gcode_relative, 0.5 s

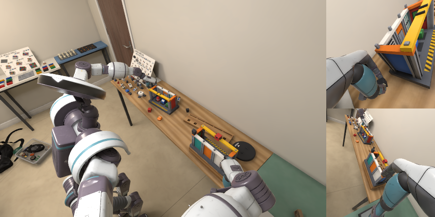R 431 -568 344, 0 0 -100, 71 70 0, 119, tips 21 -14 152, 30 130 154, 6 130 154. L 772 505 62, 4 -1 -100, -86 52 -4, 5, tips 21 -38 153, 24 -73 155, 9 -54 87. Camera 104 -689 1065, 39 62 -68, 78 -61 -11

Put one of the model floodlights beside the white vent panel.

T1 G91 G1 X-0.1 Y-0.1 Z0.0
T2 G91 G1 X0.4 Y-9.4 Z88.3 A-0.2 B0.1 C4.7 S0.0
T2 M100 (middle) 0.1 -0.2 -4.4
